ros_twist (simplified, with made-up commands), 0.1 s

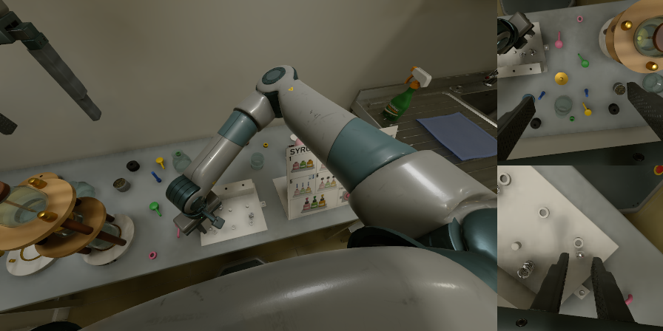R 334 74 859, 0 0 -100, -53 85 0, 32. L 455 260 1280, 0 0 -100, 0 100 0, 128. Base. Head -15 55. Camera 125 -16 1489, 55 -15 -82, -26 -97 0

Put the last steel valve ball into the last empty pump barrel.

right_twist: {linear: {x: -0.003, y: -0.004, z: -0.089}, angular: {x: 0.00, y: 0.00, z: 0.00}}
right_gripper: {position: 0.032}
left_twist: {linear: {x: 0.000, y: 0.000, z: 0.000}, angular: {x: 0.00, y: 0.00, z: 0.00}}
left_gripper: {position: 0.128}
cmd_vel: {linear: {x: 0.000, y: 0.000}, angular: {z: 0.00}}
head: {pan: 0.00, tilt: 0.00}
